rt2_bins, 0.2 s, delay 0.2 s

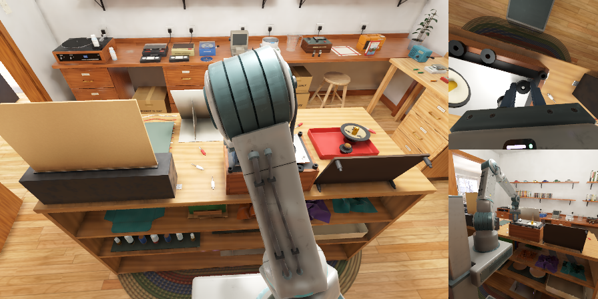R 527 63 166, 2 0 -100, -37 93 0, 29. Base. Head -3 45. Camera 5 147 736, 71 -4 -71, -5 -100 0

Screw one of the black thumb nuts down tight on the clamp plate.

0 128 128 128 127 127 126 255 128 128 128 128 128
